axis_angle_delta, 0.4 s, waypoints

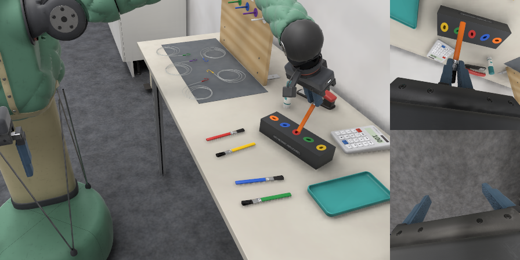R 673 90 229, 0 0 -100, 0 100 0, 110. L 561 823 184, -16 46 -87, -95 -31 1, 12. Camera 1227 278 666, -77 26 -59, 31 95 0

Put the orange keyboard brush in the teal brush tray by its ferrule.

right position: 0.0 0.0 0.0; rotation: 0.71 -0.68 0.16 0.1
left position: 9.3 2.8 -2.0; rotation: -0.95 -0.32 -0.01 26.5; gripper: 0.0
